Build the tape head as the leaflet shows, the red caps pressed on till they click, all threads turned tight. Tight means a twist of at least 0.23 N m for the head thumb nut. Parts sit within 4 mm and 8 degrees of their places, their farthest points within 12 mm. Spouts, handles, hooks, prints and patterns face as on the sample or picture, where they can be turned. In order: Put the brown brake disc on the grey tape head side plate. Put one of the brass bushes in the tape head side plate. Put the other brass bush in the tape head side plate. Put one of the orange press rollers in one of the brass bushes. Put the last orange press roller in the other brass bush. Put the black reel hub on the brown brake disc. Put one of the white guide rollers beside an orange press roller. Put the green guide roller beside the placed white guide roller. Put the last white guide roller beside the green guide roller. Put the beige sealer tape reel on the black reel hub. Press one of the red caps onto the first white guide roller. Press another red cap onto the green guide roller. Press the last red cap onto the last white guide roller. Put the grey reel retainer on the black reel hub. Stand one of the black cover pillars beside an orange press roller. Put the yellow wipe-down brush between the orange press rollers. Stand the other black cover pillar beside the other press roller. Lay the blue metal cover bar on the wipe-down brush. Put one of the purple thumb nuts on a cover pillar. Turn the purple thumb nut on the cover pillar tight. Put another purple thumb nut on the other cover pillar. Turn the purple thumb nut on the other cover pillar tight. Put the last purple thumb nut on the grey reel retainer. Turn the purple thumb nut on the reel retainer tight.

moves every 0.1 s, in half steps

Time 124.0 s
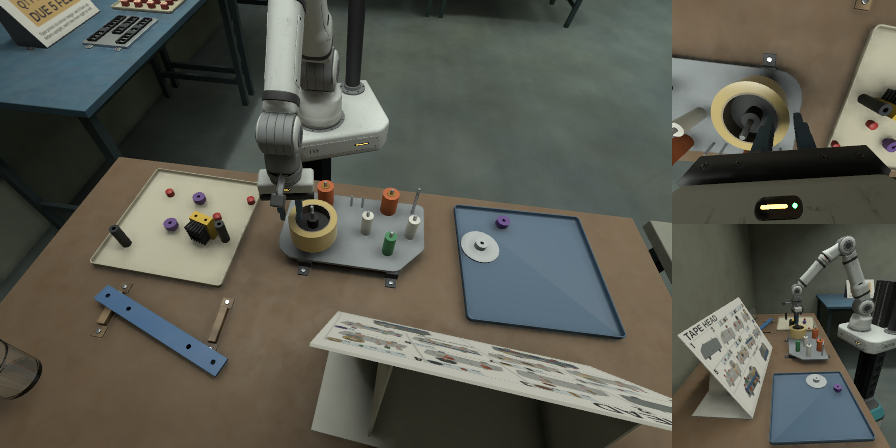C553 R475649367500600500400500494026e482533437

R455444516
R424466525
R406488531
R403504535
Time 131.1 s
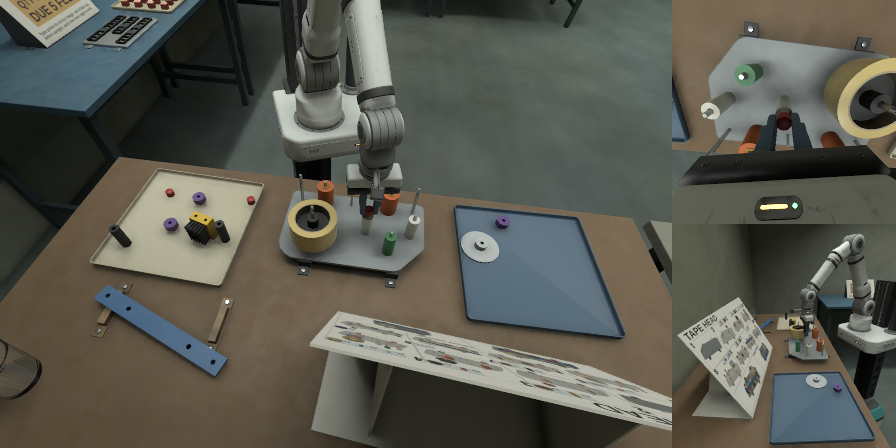C553 R520653372500600500400500494019e499533438

R500518500
R500518500
R500526500
R498530500
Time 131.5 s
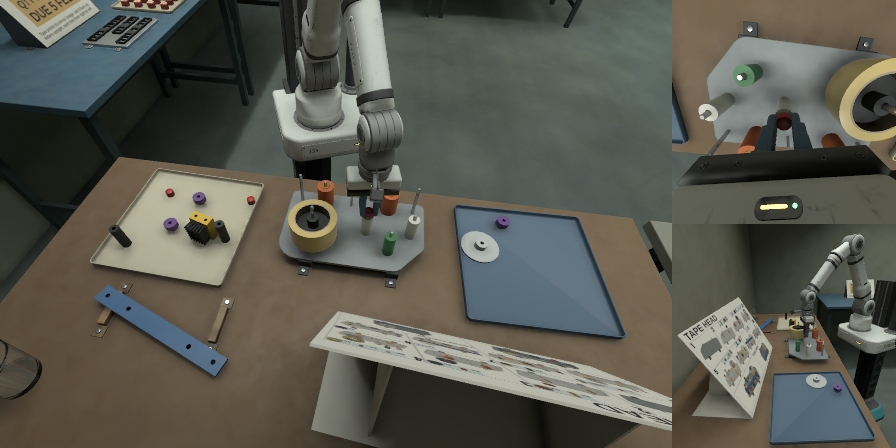C553 R520654372500600499400500494019e500533437

R498532500
hold
R500532500501500502500
R500530500
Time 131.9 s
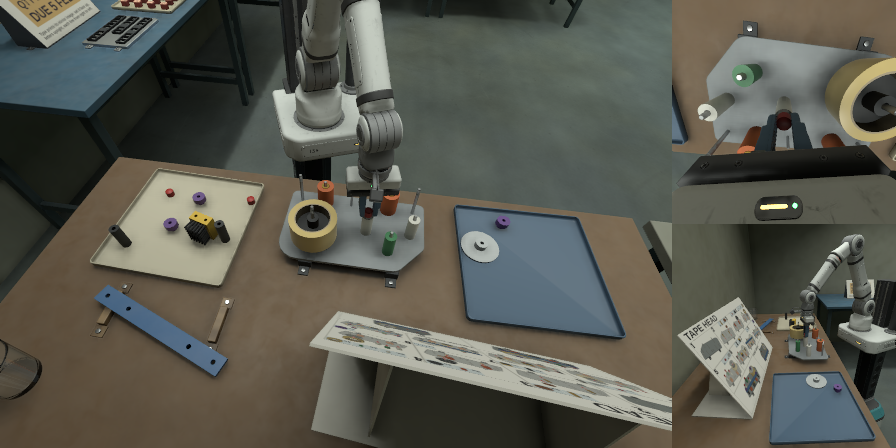C553 R520654372500600499400500494019e500533437

hold
R500528500
R500520500
R500512500
R500504500
